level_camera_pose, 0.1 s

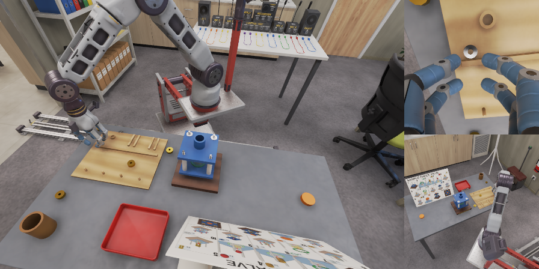R -410 570 482, 0 100 1, 97 0 -25, 25, tips 18 -21 147, 18 21 147, -18 20 146, -18 -20 146. Base. Camera 1422, 3 73 68, 100 -4 0
R397642370500600501597500475025t500500500i500500500m500500500r500500500 B500500500

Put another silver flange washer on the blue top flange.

R397646370500600501597500475025
